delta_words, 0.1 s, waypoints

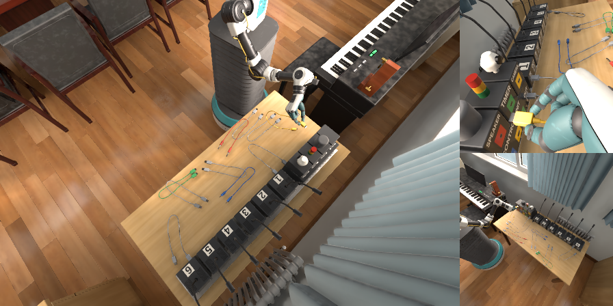R 359 992 538, 45 64 -62, -82 2 -58, 5, tips 12 32 124, 16 60 125, 7 45 62, -10 43 56, -22 42 51. Base. Camera 1199, 0 94 35, 100 0 0

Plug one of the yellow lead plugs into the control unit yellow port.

R left 13 down 61 near 10 tipnear 1 tipright 1 close 5t502511497i502488496m500500501r500500500l500500500 B500501500
